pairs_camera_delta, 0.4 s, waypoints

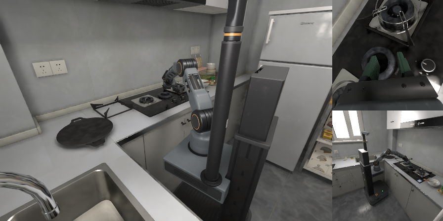R 36 -208 1393, 13 28 95, 99 8 -15, 45. Base. Camera 512, -1 -90 -44

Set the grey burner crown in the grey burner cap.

position x=+10 y=+57 z=+43 rotation rx=-0.1 ry=+0.1 rz=-0.3
